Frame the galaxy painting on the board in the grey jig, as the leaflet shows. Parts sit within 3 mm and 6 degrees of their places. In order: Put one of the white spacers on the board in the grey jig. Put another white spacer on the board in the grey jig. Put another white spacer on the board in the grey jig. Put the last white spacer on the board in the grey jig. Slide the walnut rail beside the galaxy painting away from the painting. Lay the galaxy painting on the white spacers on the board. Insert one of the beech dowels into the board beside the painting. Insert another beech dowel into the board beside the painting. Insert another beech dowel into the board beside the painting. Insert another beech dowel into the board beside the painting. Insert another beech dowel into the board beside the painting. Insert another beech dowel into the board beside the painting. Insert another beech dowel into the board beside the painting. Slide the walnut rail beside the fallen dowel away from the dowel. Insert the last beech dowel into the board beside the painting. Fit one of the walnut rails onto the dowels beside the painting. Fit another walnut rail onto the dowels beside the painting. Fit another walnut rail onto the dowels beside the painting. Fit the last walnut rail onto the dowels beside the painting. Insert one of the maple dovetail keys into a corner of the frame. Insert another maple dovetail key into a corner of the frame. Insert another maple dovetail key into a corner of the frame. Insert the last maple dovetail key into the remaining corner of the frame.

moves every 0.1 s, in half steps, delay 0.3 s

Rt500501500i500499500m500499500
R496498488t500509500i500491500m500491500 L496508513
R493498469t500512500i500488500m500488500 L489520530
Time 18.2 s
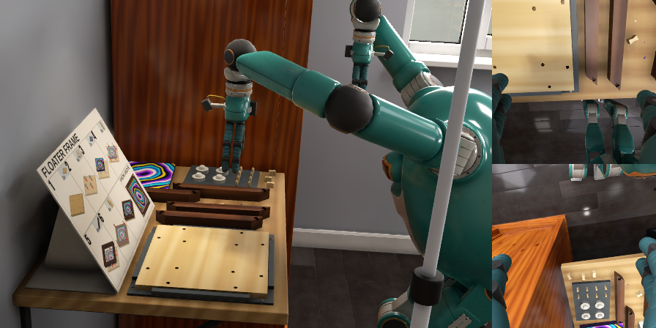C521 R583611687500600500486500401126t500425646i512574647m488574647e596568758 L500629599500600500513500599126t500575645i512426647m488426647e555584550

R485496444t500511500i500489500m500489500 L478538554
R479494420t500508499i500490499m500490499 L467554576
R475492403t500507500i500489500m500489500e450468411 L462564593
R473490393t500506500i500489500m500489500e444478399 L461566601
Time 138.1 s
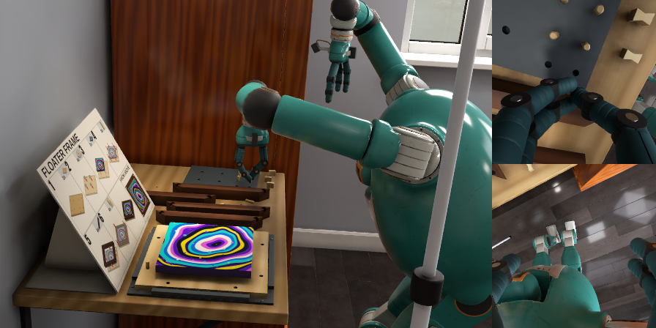C521 R569612690500600500540500592112t500435645i512564647m488565646e595573756 L510665665500600500599500517000t500505645i512495646m488496647e515598592

L461480383
L461494379
L459498379e522504391
L461500379e529500400
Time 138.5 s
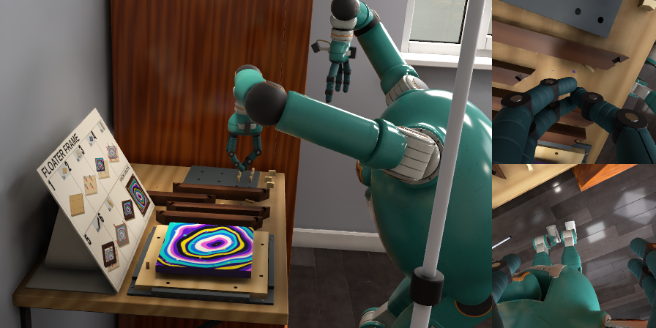C521 R569612690500600500540500592112t500435645i512564647m488565646e595573756 L505653648499600500599500517000t500505645i512495646m488496647e516590574

L461500379e534500408
L461502381
L461502379
L461500381
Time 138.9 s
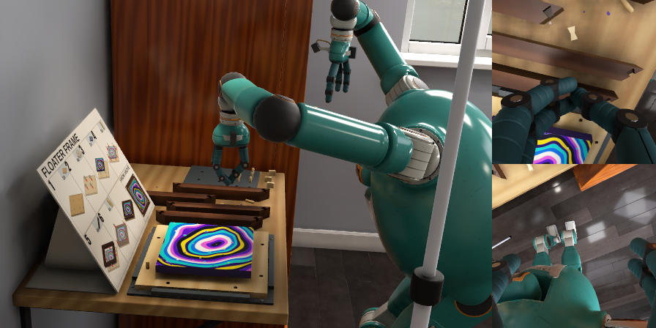C521 R569612690500600500540500592112t500435645i512564647m488565646e595573756 L496653618500600500599500517000t500505645i512495646m488496647e520591551

L459500381
L459500379
L461500379e541504451
L461500381e538500460
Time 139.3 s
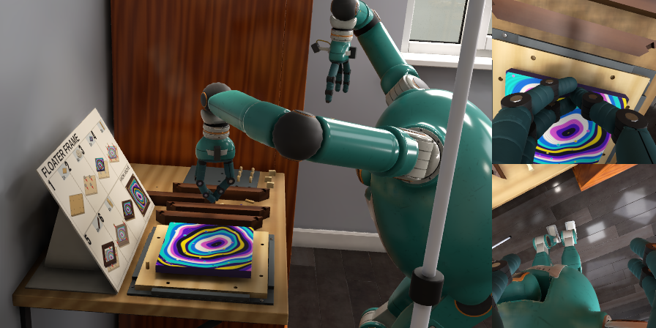C521 R569612690500600500540500592112t500435645i512564647m488565646e595573756 L488653592500600500599500517000t500505645i512495646m488496647e529593532

L461502379e533502466
L461506379
L461514381
L463530390
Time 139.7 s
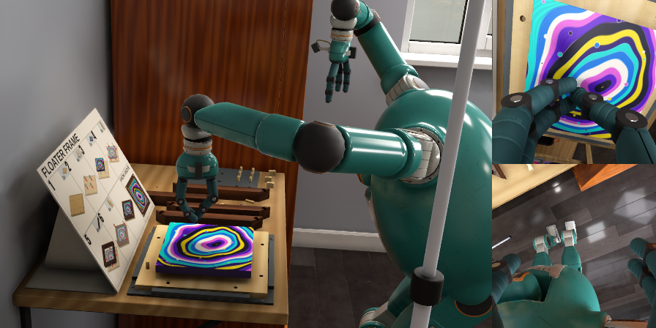C521 R569612690500600500540500592112t500435645i512564647m488565646e595573756 L479653565500600501599500517000t500505645i512495646m488496647e538594522

L469554406
L479566430
L489564465
L496544490
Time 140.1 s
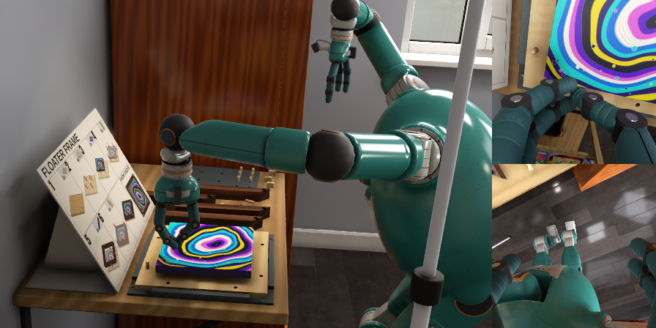C521 R569612690500600500540500592112t500435645i512564647m488565646e595573756 L472658541500600501599500517000t500505645i512495646m488496647e542596517

L500520500
L500504500
hold
hold
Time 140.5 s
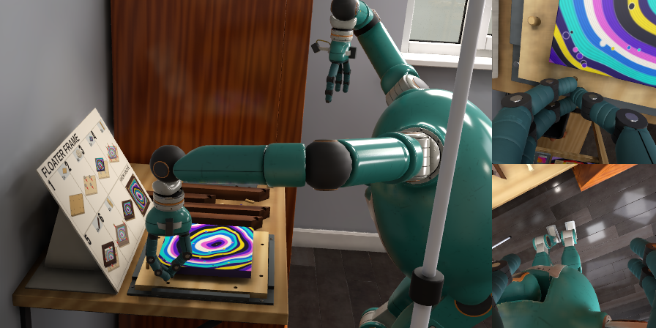C521 R569612690500600500540500592112t500435645i512564647m488565646e595573756 L470669533500600500599500517000t500505645i512495646m488496647e541600517

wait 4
L502478510
L506456523t500500499i500499500m500500499
L517450556t500506500i500494500m500494500e503480504
L528458589t500511500i500491500m500490500e499476508
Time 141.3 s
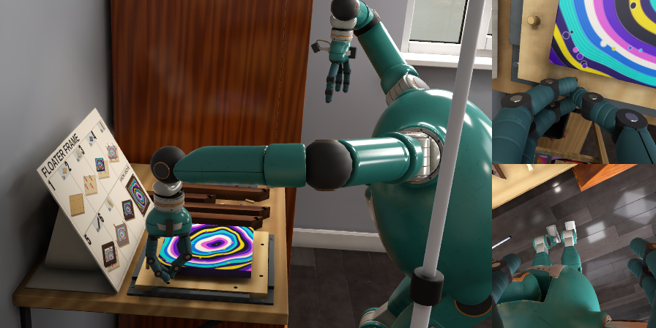C521 R569612690500600500540500592112t500435645i512564647m488565646e595573756 L470669533500600500599500517000t500505645i512495646m488496647e541600516

L536470612i500491500m500489500
L539484621t500507500
L539496623m500496500
L539498623
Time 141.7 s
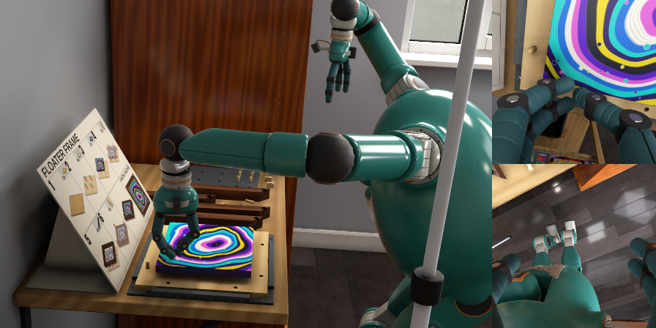C521 R569612690500600500540500592112t500435645i512564647m488565646e595573756 L473660545499600500599501517001t500509645i512491646m488492646e542597517

L539500623e462494542
L539500623e459490551
L537500624502498500500e456494557
L537498624e454498566
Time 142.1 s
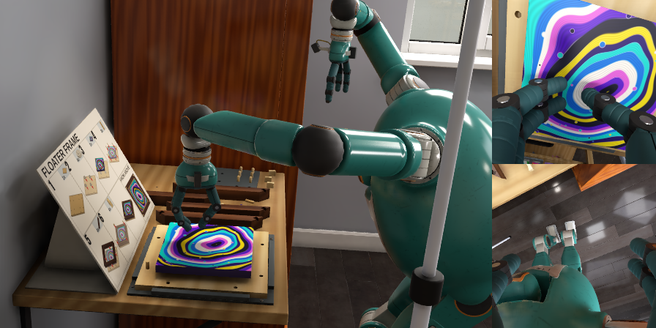C521 R569612690500600500540500592112t500435645i512564647m488565646e595572756 L481658571500600500599500517014t500516645i512485646m488485646e537595522

L539500621e455492576
L539500621
L539500621
L539500623
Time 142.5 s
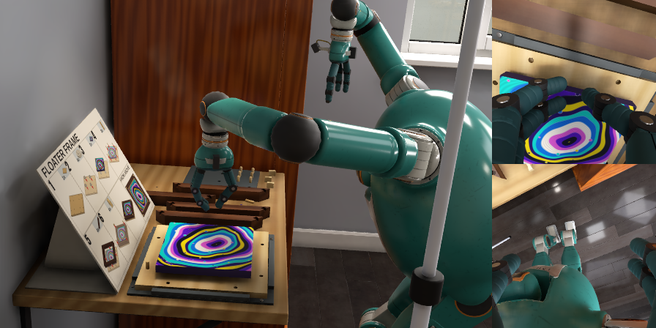C521 R569612690500600500540500592112t500435645i512564647m488565646e595573756 L488658595500600500598500518014t500516645i512485646m488485646e527594535

L539500623
L537500624e478494609
L539502623e487492611
L539506621
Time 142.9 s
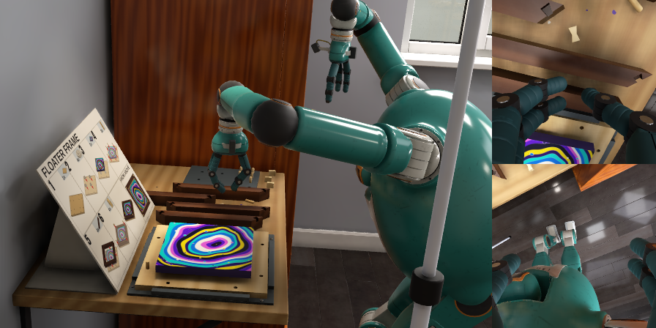C521 R569612690500600500540500592112t500435645i512564647m488565646e595573756 L497658625500600500598500518014t500516645i512485646m488485646e518593554

L536520616
L532530602
L523542569
L512544537
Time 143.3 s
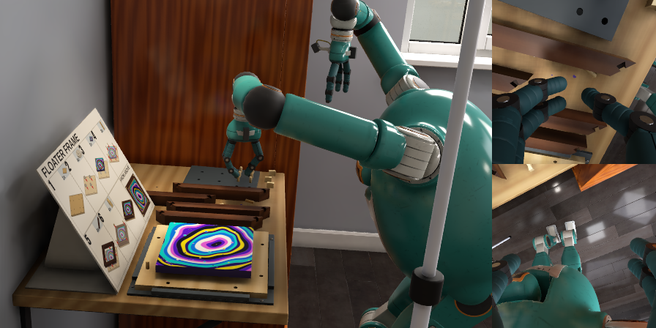C521 R569612690500600500540500592112t500435645i512564647m488565646e595573756 L505659652500600500598500518014t500516645i512485646m488485646e515593579

L502528512
L500510502
hold
hold
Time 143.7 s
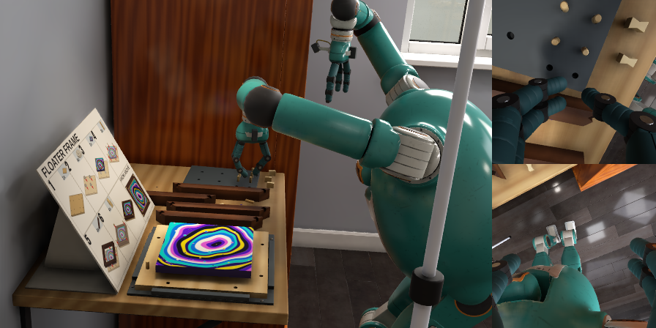C521 R569612690500600500540500592112t500435645i512564647m488565646e595573756 L510667668500600500598500518014t500516645i512485646m488485646e515598594

L500514500
L500526500
L500530500500500498500
L500526500
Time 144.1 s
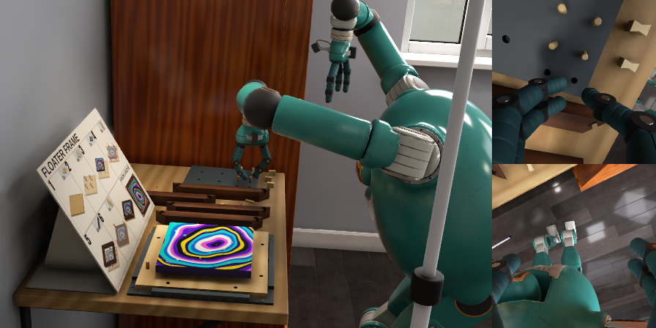C521 R569612690500600500540500592112t500435645i512564647m488565646e595573756 L510668668500600500598500518014t500516645i512485646m488485646e515599595

L500516500
hold
L500500500
hold
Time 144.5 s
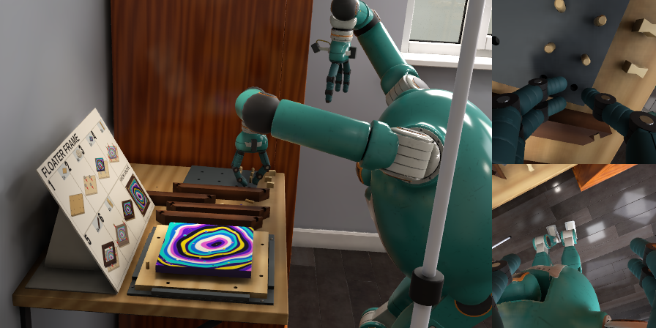C521 R569612690500600500540500592112t500435645i512564647m488565646e595573756 L510674668500600500598500518014t500516645i512485646m488485646e515602595

Lt500497500i500504500m500503500
Lt500496500m500504500
Li500505500m500504500
Lt500496500i500505500m500504500
Lt500496500i500505500m500504500
Li500505500m500504500
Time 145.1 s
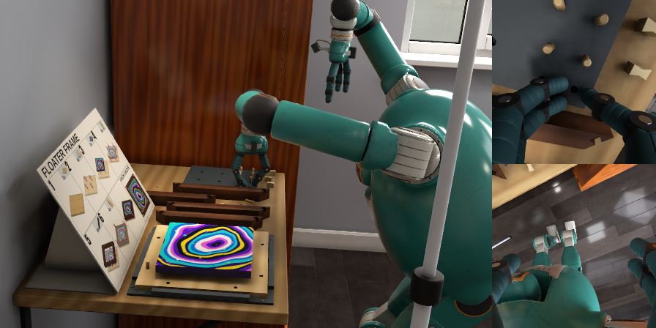C521 R569612690500600500540500592112t500435645i512564647m488565646e595573756 L510674668500600500598500518010t500514645i512487646m488486646e514602595

Lt500496500i500505500m500504500
Lt500496500m500504500
Lm500504500
Li500502499m500502499
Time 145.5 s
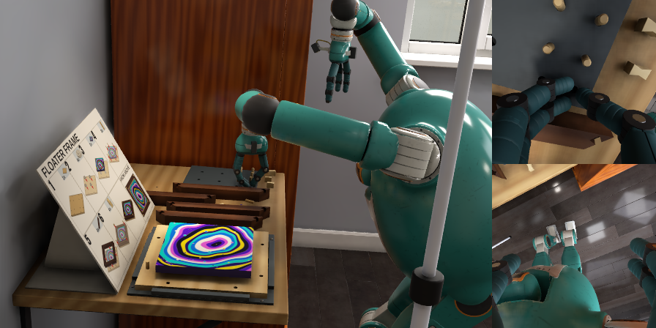C521 R569612690500600500540500592112t500435645i512564647m488565646e595573756 L510674668500600500598500518001t500510645i512492647m488491646e514602595

Lt500496498i500505498m500504498
Lt500494497i500507497m500505498
Lt500494497
Lt500499500i500502500m500501500
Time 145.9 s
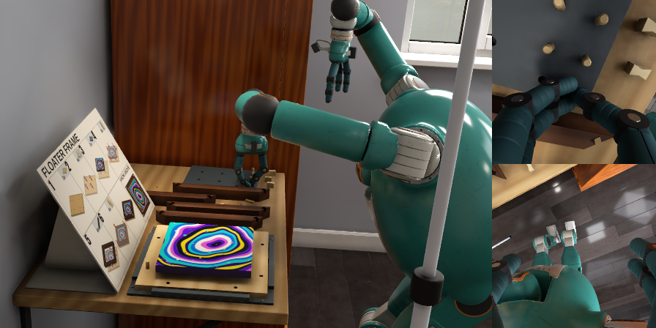C521 R569612690500600500540500592112t500435645i512564647m488565646e595573756 L510674668500600500598500518000t500506645i512496646m488496646e514602595

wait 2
Lt500498499
L501500496
L503500491
L502500490
L501500492
hold
L500496500
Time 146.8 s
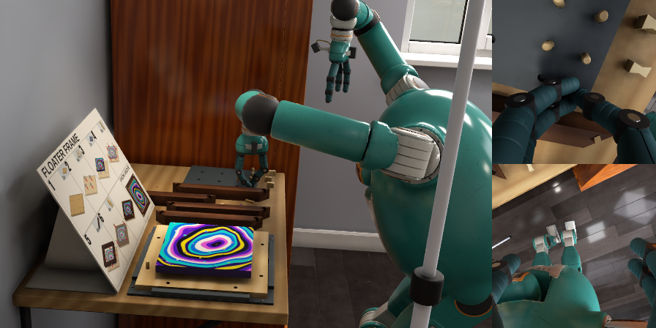C521 R569612690500600500540500592112t500435645i512564647m488565646e595573756 L510674667500600500598500518000t500506645i512497647m488496646e514602594

L500478500e504478499
L499454496e505468493
L493430479
L485416454
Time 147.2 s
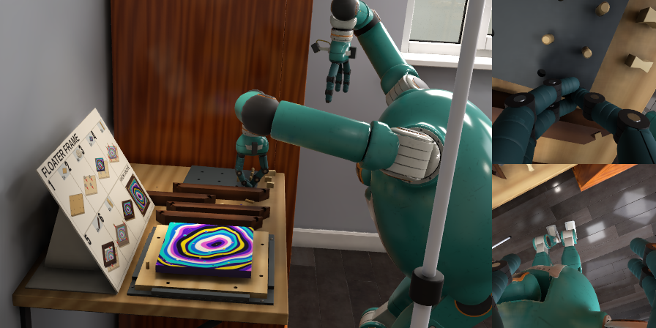C521 R569612690500600500540500592112t500435645i512564647m488565646e595573756 L511674666500600500598500518000t500506645i512497647m488496646e514602593

L476426423
L468446398
L462472385
L461488381e513492389
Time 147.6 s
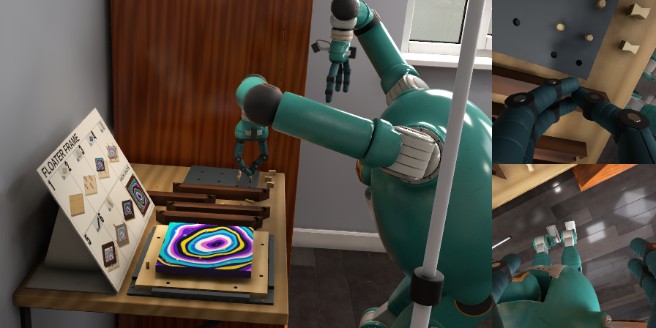C521 R569612690500600500540500592112t500435645i512564647m488565646e595572756 L510663663500600500598500518000t500506645i512497647m488496646e515594588

L461498379e520496394
L461500381e526500397
L461502379498500500500
L459498379
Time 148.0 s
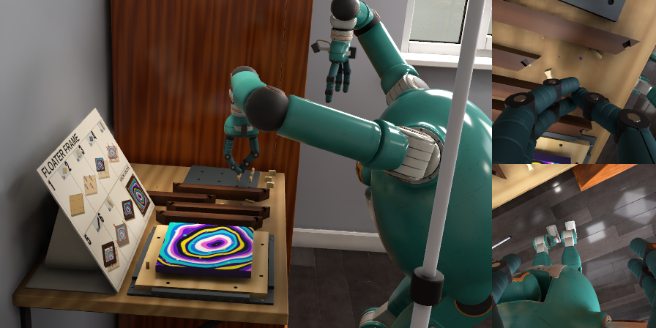C521 R569612690500600500540500592112t500435645i512564647m488565646e595572756 L502653638500600501598500518000t500506645i512497647m488496646e516591565

L461502379
L461500381
L461500381e544502432
L459500379e545498440
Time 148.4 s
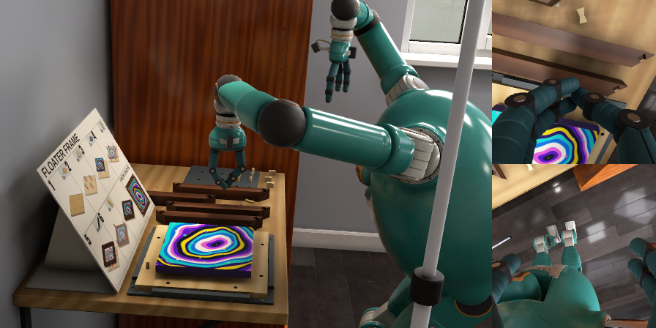C521 R569612690500600500540500592112t500435645i512564647m488565646e595573756 L494653611500600500598500518000t500506645i512497647m488496646e523592543

L459500379
L461502379
L461500381
L461502381
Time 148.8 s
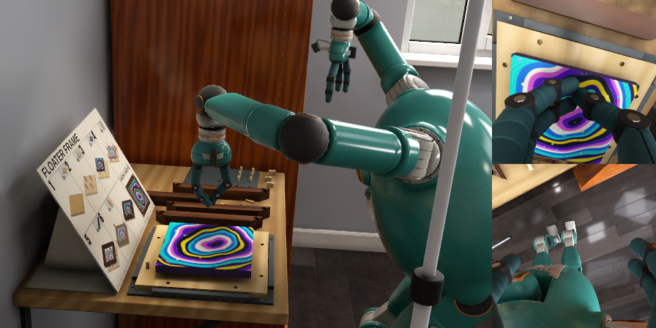C521 R569612690500600500540500592112t500435645i512564647m488565646e595572756 L486653585500600501598500518000t500506645i512497647m488496646e533593528

L461510381
L461520383
L466542396
L473562417
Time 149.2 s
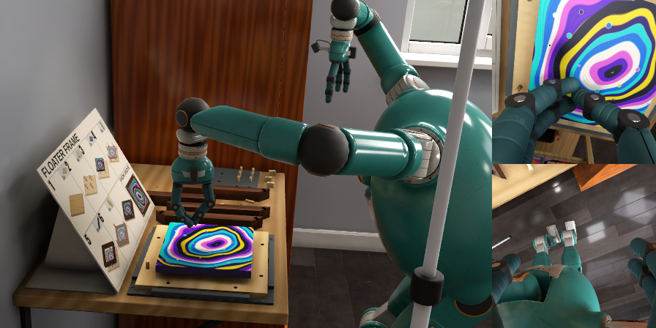C521 R569612690500600500540500592112t500435645i512564647m488565646e595573756 L478653559500600501598500518000t500506645i512497647m488496646e541595519

L484566450e496510501
L493556479e496510501
L497530496e498506500
L500512500
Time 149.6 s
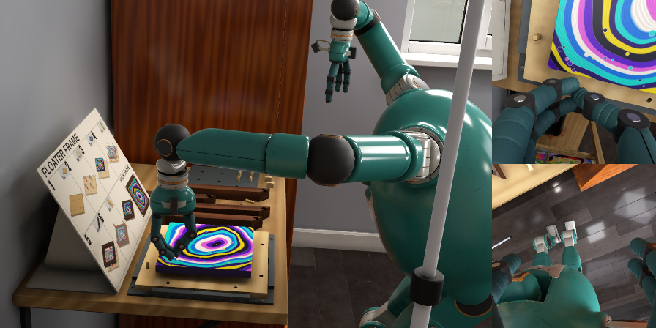C521 R569612690500600500540500592112t500435645i512564647m488565646e595573756 L471661536501600501598499518000t500506645i512497647m488496646e542598517

hold
hold
L502478510500502500500i500501499
L505458521500504500500t500501500i500498499m500498500
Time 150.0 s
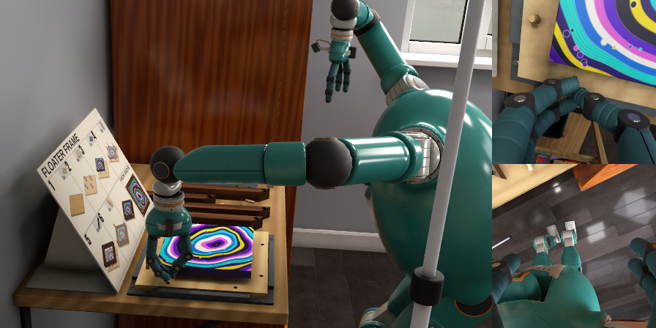C521 R569612690500600500540500592112t500435645i512564647m488565646e595573756 L470669533500600500598500518000t500506645i512497647m488496646e541600517

L512450553500506500500t500506501i500492500m500492501
L521458584500506500500t500510501i500488501m500489501
L525470607500508500500i500489501
L526484617500510500500t500506500
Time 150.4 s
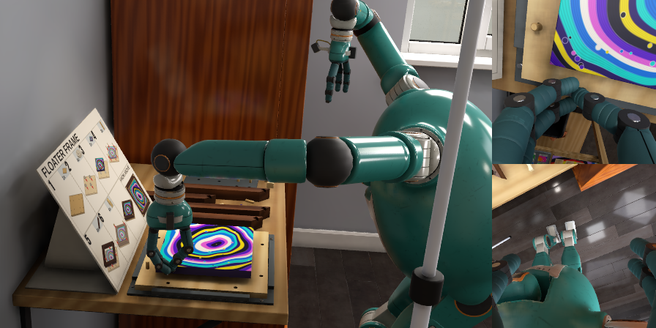C521 R569612690500600500540500592112t500435645i512564647m488565646e595573756 L470665535500600500599500516000t500506645i512497646m488496646e542598517

L529494621500512500500i500497500e472494529
L529498619500512498500e467488537
L529500619502512498500
L529500621502514500500
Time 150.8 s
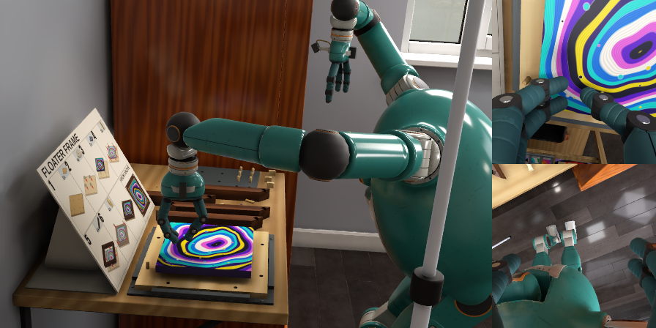C521 R569612690500600500540500592112t500435645i512564647m488565646e595573756 L475658557500600500599500510013t500516646i512485647m488486647e539597520

L529500621500514500500
L529500619500514500500
L529500621502516500500e458494571
L529500619502516500500
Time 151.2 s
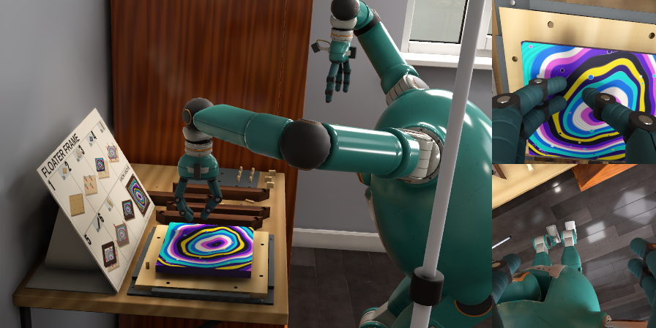C521 R569612690500600500540500592112t500435645i512564647m488565646e595573756 L481658583500600500600500501015t500517646i512484647m488485647e531595529

L529500619500514500500
L529500621500514500500
L527500621502514500500
L527500621502514500500e478498603
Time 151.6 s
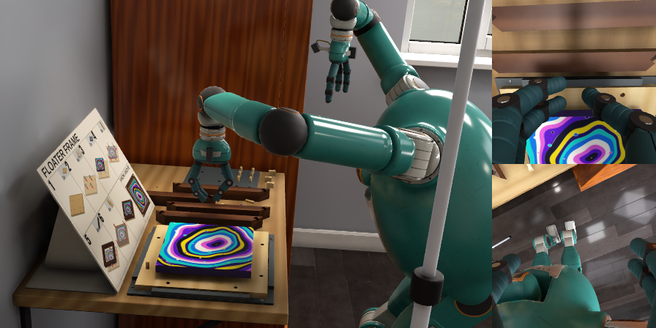C521 R569612690500600500540500592112t500435645i512564647m488565646e595573756 L486658606500600500600500491015t500517646i512484647m488485647e522594544

L529500621500514500500e486496605
L531500619500512500500e492502606
L529504619502512500500e499508608
L527508619502510502500e507510610
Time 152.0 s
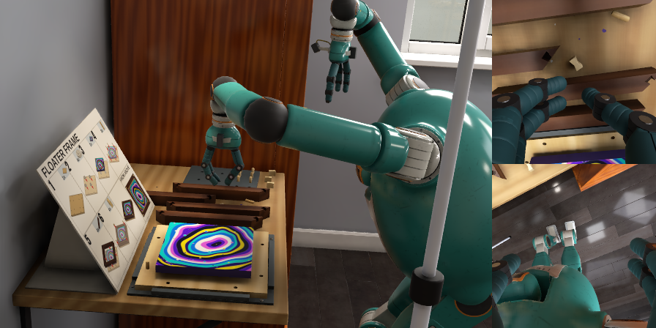C521 R569612690500600500540500592112t500435645i512564647m488565646e595573756 L492658635500600500598500479015t500517646i512484647m488485647e515595565

L525518611500510502500e513518609
L526530599500508500500e519520596
L516544566502506500500e512528565
L507540533
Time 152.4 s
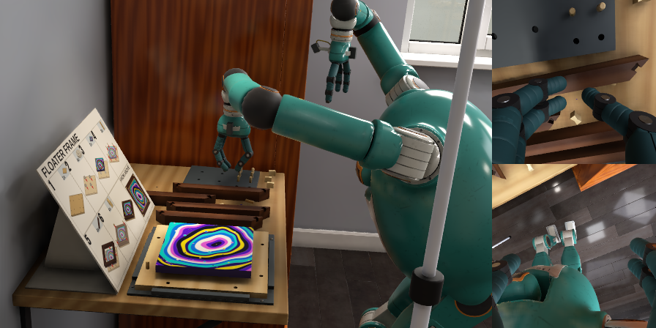C521 R569612690500600500540500592112t500435645i512564647m488565646e595573756 L498659661500600500596500470015t500517646i512484647m488485647e515596589

L502530510
hold
hold
L500500498
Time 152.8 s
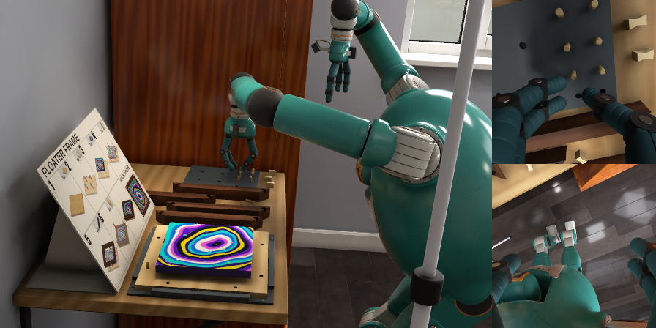C521 R569612690500600500540500592112t500435645i512564647m488565646e595572756 L502667677500600500594500466015t500517646i512484647m488485647e517601604

L500502498
L500514498
L500524498
L500530500
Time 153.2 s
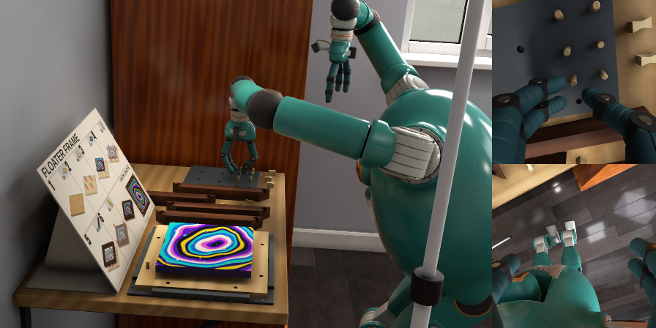C521 R569612690500600500540500592112t500435645i512564647m488565646e595572756 L502668677500600500594500466015t500517646i512484647m488485647e517602604

L500526500
L500516500
hold
L500500500
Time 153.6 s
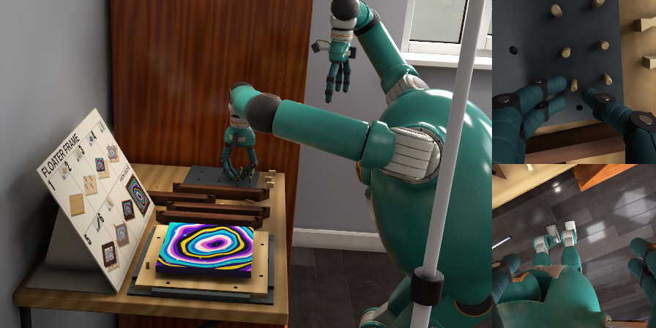C521 R569612690500600500540500592112t500435645i512564647m488565646e595572756 L502673677500600500594500466015t500517646i512484647m488485647e517604604

hold
Lt500496500i500505500m500505500
Lt500495500i500506500m500506500
Lt500495500
Lt500495500i500506500m500506500
Lt500495500i500506500m500506500
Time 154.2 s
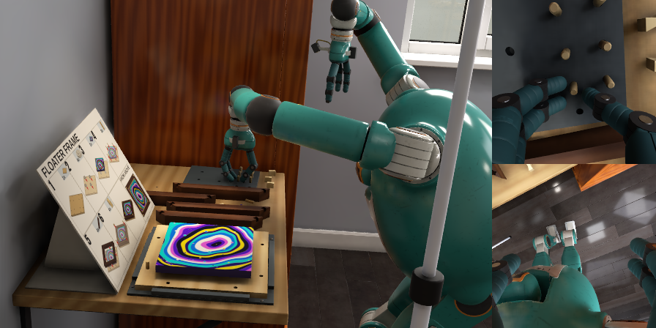C521 R569612690500600500540500592112t500435645i512564647m488565646e595572756 L502674677500600500594500466013t500516646i512485647m488485647e517605604

Lt500495500i500506500
Lt500498499i500503498m500502499
Lt500496497i500505497m500503498
L500500500t500493496i500507496m500504497
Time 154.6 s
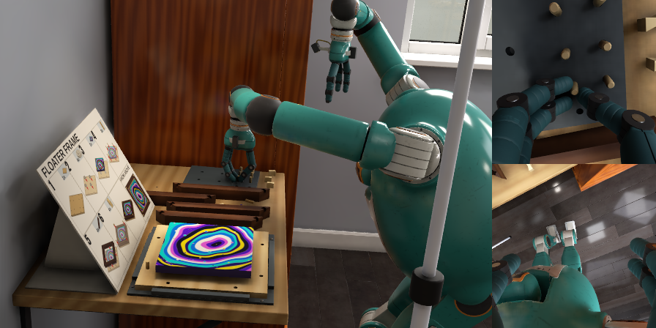C521 R569612690500600500540500592112t500435645i512564647m488565646e595572756 L502674677500600500594500466001t500510646i512491648m488492647e517605604

L500494500
L500486500i500508497m500503499
L500476498
L499466496
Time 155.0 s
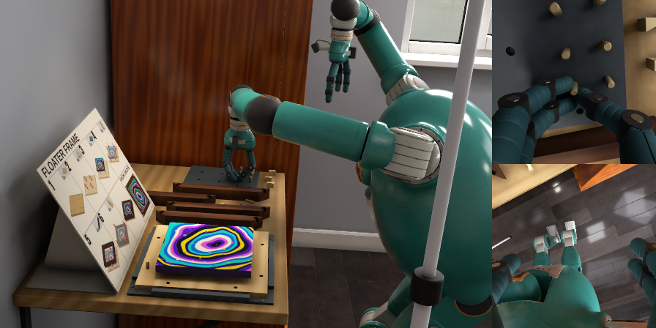C521 R569612690500600500540500592112t500435645i512564647m488565646e595572756 L502674677500600500594500466000t500509645i512492647m488496646e517605604

L495440481498498500500
L490420459498494500500
L483426430500492500500
L477446402500490500500
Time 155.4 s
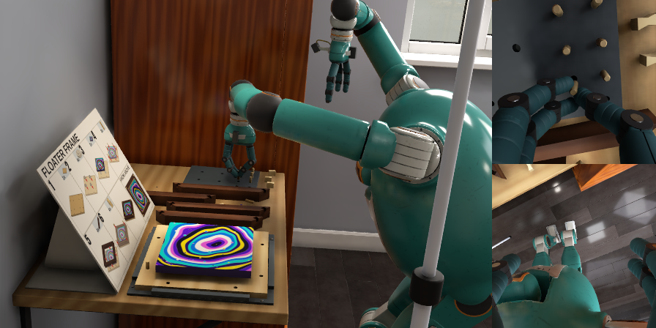C521 R569612690500600500540500592112t500435645i512564647m488565646e595572756 L502669676500600500594500466000t500508645i512492647m488498645e517603604

L472468385500490498500e491472390
L471484381500490498500
L471496381500488498500
L471498381498488500500
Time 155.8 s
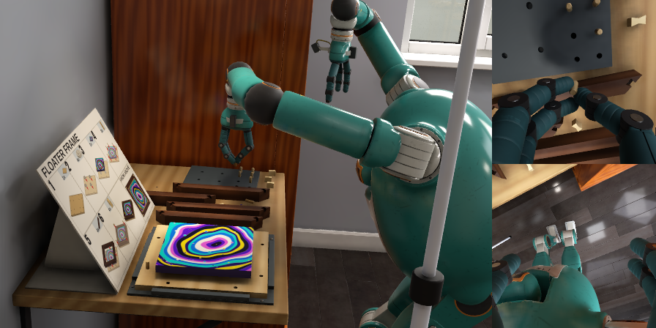C521 R569612690500600500540500592112t500435645i512564647m488565646e595572756 L499656665499600500596500470000t500508645i512492647m488498645e515595589

L471500379498488500500
L471500381500486500500
L471502381500486500500e530498406
L471500379498486500500e535496414
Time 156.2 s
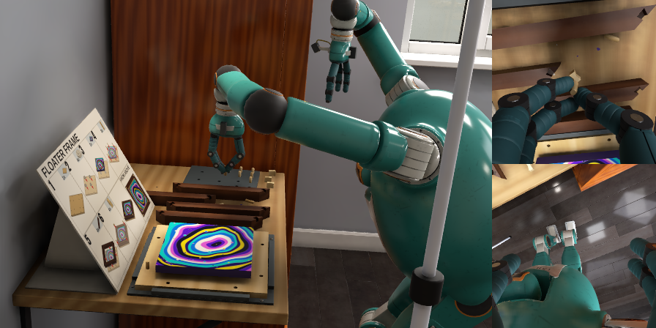C521 R569612690500600500540500592112t500435645i512564647m488565646e595573756 L493652639500600500598500479000t500508645i512492647m488498645e516592565

L471500381498486498500e538500419
L471502381500486498500e539506425
L471498381500486500500e542504431
L471502379498486500500e541506439
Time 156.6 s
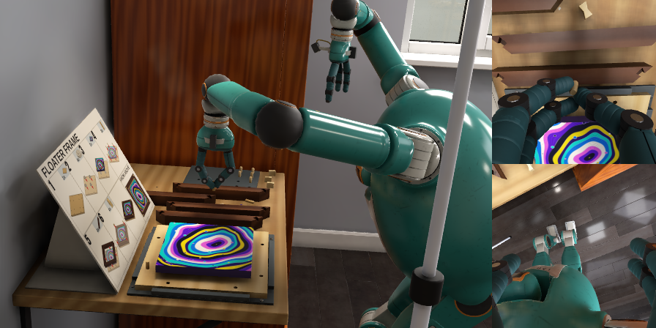C521 R569612690500600500540500592112t500435645i512564647m488565646e595573756 L487652610499600500599501490000t500508645i512492647m488498645e522592544

L471500379498486500500e542504445
L471500381500488500500e539502453
L469498381500488500500
L471502381498488500500
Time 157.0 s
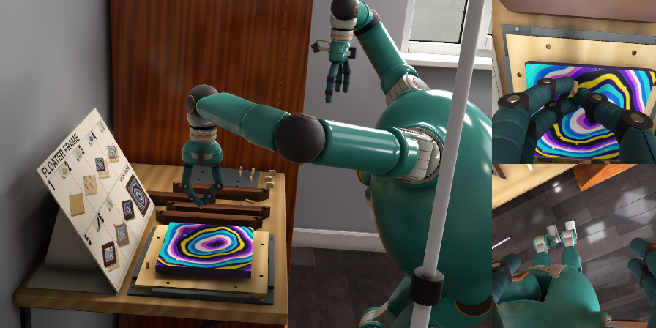C521 R569612690500600500540500592112t500435645i512564647m488565646e595573756 L481652584500600500600500500000t500508645i512492647m488498645e531594529

L471510381498490500500
L472522383500490500500
L476544400500492500500t500495498i500509496
L481562420498492500500
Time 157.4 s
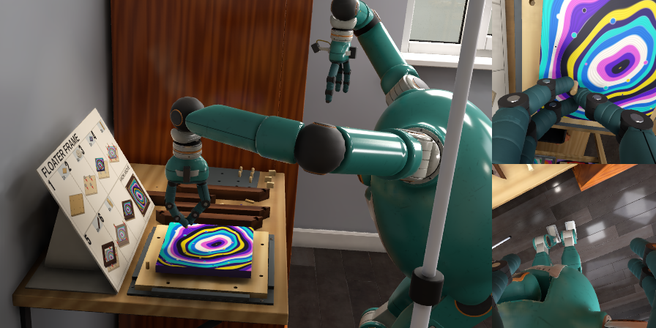C521 R569612690500600500540500592112t500435645i512564647m488565646e595573756 L476652561500600500600500509000t500508645i512492647m488498645e539595520

L488564451
L495554481
L499532496
hold
